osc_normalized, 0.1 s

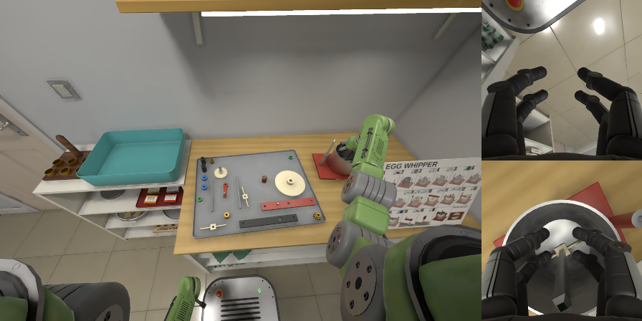R 631 -584 954, 30 -20 -93, -55 -83 0, 30, tips 18 -23 146, 18 22 146, -18 23 147, -18 -23 147. L 130 255 509, -9 24 -97, -83 51 21, 40, tips 18 28 147, 18 -28 147, -18 -28 147, -18 28 147. Base. Camera 109 -7 1581, 64 -4 -77, -7 -100 0

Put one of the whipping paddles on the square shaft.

[0.000, 0.000, 0.000, 0.000, 0.000, 0.000, 0.44, 0.000, 0.000, 0.000, 0.000, 0.000, 0.000, 0.000, -0.011, 0.002, 0.000, 0.007, 0.000, 0.000, 0.000, 0.000, 0.000, 0.000, 0.000, 0.37, 0.000, 0.000, 0.000, 0.000, 0.000, 0.000, 0.000, 0.000, 0.000, 0.000, 0.000, 0.000, 0.000, 0.000, 0.000]
